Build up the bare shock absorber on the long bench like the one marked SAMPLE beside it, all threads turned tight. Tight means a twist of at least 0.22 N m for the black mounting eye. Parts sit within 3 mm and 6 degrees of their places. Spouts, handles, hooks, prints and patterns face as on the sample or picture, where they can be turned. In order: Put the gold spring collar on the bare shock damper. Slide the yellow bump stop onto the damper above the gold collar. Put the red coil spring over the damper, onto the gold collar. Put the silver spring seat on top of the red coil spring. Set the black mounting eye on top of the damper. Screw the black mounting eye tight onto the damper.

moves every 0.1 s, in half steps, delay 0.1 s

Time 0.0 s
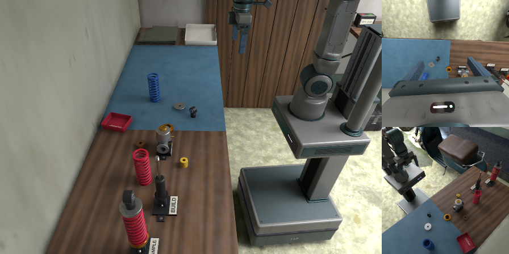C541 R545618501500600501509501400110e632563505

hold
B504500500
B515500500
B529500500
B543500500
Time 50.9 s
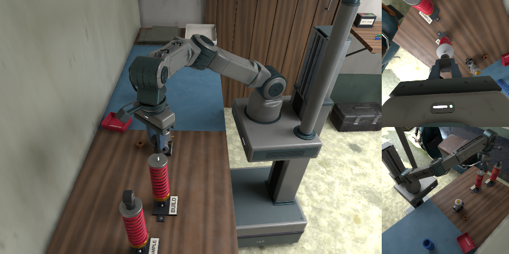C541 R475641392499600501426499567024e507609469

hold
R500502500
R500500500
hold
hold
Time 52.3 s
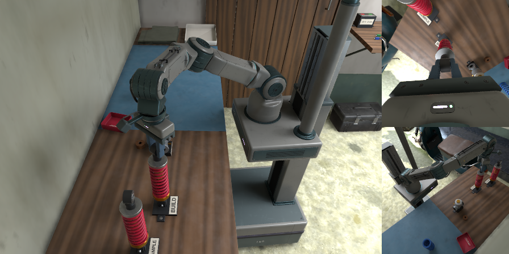C541 R475648392499600500426499567024e504612472

hold
R500512500500546500500
R500512500500594500500e502494503
R498512501500616500500e503492505
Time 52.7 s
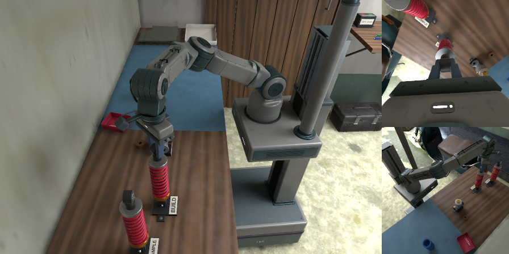C541 R475648392500600500452500587024e505611471

R498510501500616500500e506488506
R498510501501616502500e509486503
R498510501499618503500e509484503
R498510501499618503500e509484503
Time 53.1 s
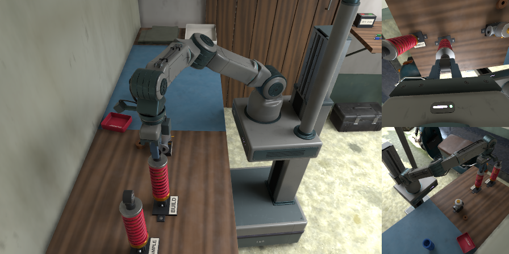C541 R475648392500600500534500594024e507607471

R498508501501618502500e513482501
R498508501501616502500e513482501
R498508501502616503500e514482500
R498506504502618503500e513482498
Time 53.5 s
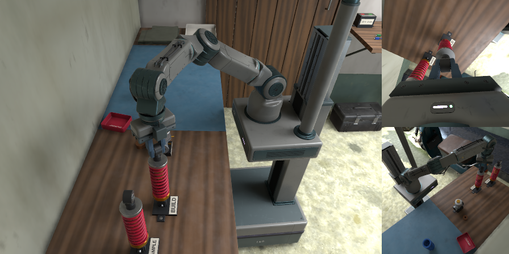C541 R475648392501600499593500537024e510604471

R498506504502618503500
R498506504502618503500
R498504504502618503500
R498504504502616503500e514486493
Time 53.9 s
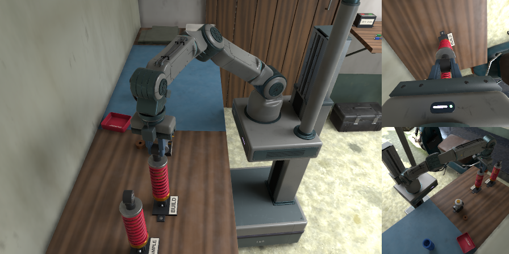C541 R475649392500600499583499445024e513600471

R498504504504616502500
R498502504503618501500
R498502504503618501500
R498502504503618501500e515488490
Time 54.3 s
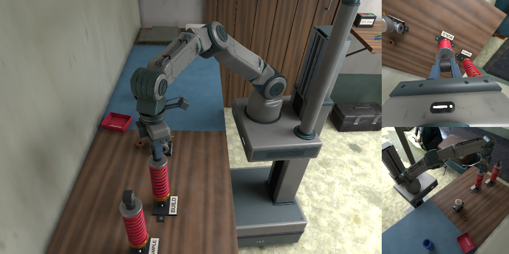C541 R475649392500600499524499403024e517596469

R498500504503618501500
R498500504503616501500
R498500504503616501500
R498498504503616501500e515492487
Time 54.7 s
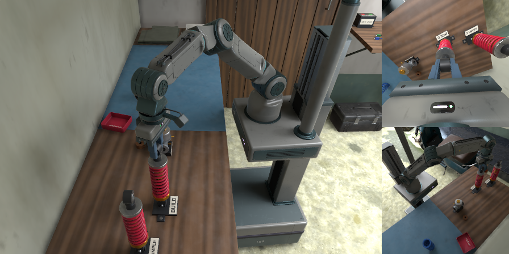C541 R475649392500600499443499418024e521594467

R498498504501618502500
R498498504501618502500
R498496504501616502500
R498496504500616500500e514496488
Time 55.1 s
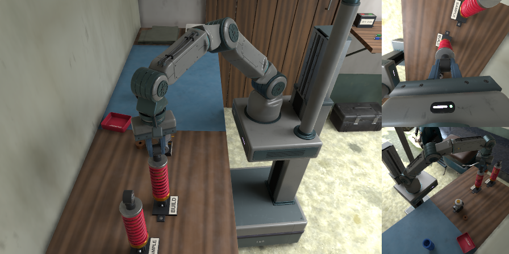C541 R475649392500600500401500490024e524591465

R498496504500608500500
R497496502500570500500
hold
hold
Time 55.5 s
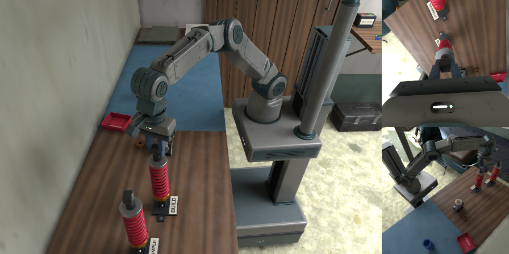C541 R475649392500600500409500540024e526591463

hold
R497496502501500502528
hold
R499498503500500500500
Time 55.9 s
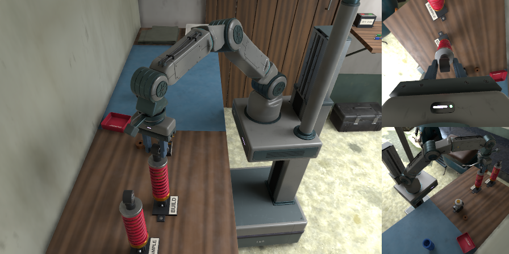C541 R474649392499600500409499541052e526591463

hold
R500500500500474500500
R500500500502426499500
R500500500502390499500
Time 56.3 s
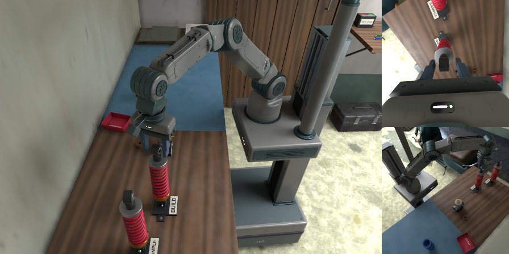C541 R475649392500600501400499507052e525591464

R500500500499380498500e477510516
R500500500499378498500
R498500501502378499500
R500500500502378499500
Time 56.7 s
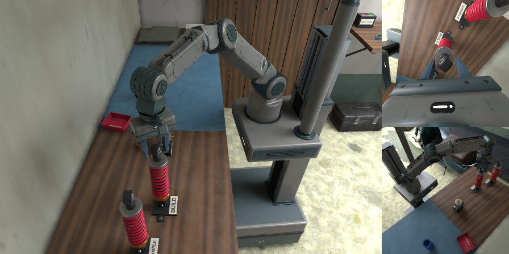C541 R474649392500600500425500434052e521594466

R502500499502378499500e479512512
R501500502500378500500
R501502502501378497500
R500500500502378499500
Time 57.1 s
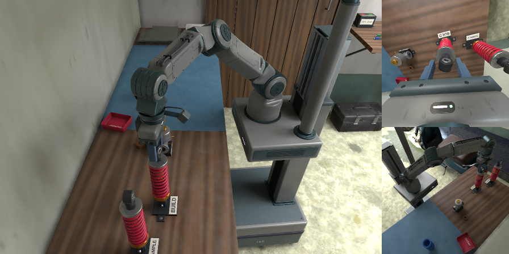C541 R475649392500600500505500400052e517596469

R502500499502380499500e481518508
R500500500502380499500
R500502500501378497500
R500502500499378498500
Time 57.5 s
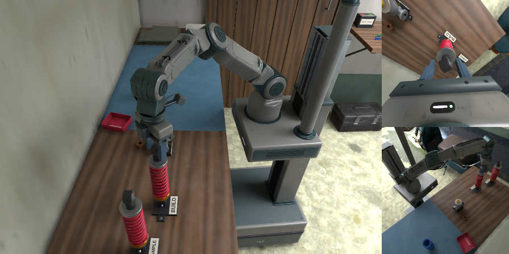C541 R475649392500600500581501441052e514599470

R501500502500378500500e482516510
R501500502502378499500
R502500499502378499500
R500500500502378499500e483520504
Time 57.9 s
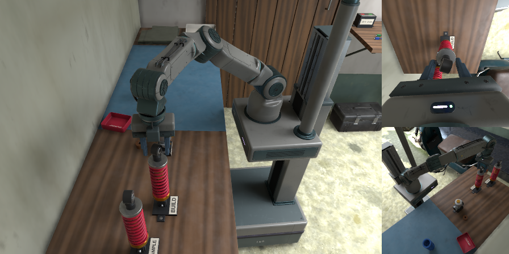C541 R475649392500600500596500527052e510603471

R500500500500378500500
R500502500501378497500
R502500499501378497500
R500500500500380500500e485520503
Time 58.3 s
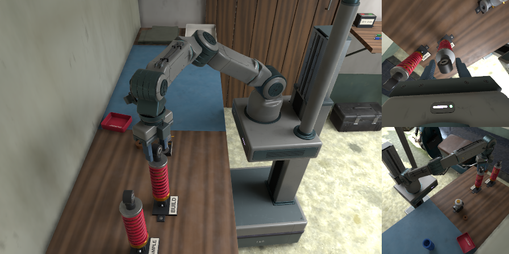C541 R475649392500600500528500596052e507607471

R498500501500380500500
R500500500501378497500
R502500499501378497500e489518498
R502500499500378500500
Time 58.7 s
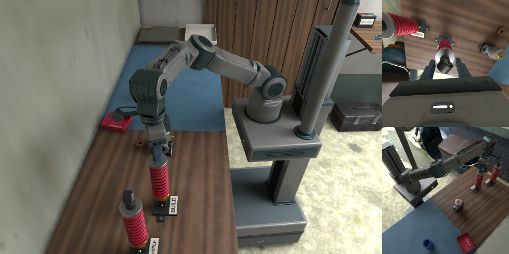C541 R475649392500600500453500588052e505611472

R501500502500378500500e488518501
R503500501500404500500
R500502500502452499500
hold
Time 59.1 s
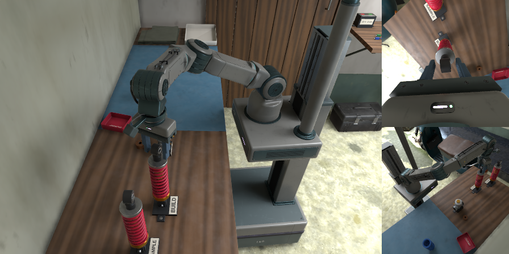C541 R475649392499600500409499541052e503613472

hold
hold
R500498500497500499465
hold
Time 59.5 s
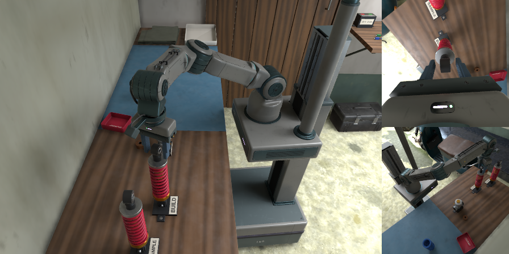C541 R475649392500600500408499540037e503613472

R500500500500500500500
hold
R500500500500528500500
R500500500501576502500
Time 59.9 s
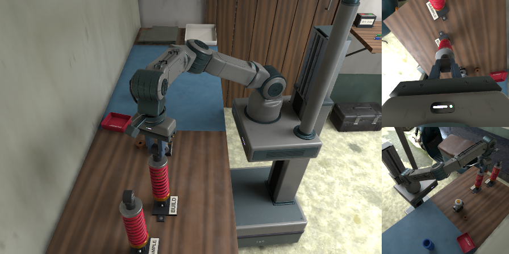C541 R475649392500600500412500547024e503613472

R500500500501608502490e507488500
R498500501501620502500
R498500501501622502500
R498500501501622502500e512484499
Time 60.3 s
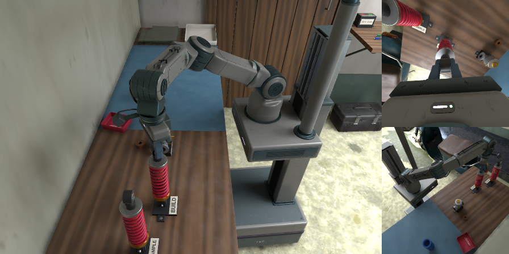C541 R475649392500600500476500597024e505609472

R498500501501620502500
R498500501502622503500
R498500501502622503500e515482497
R498500501502622503500
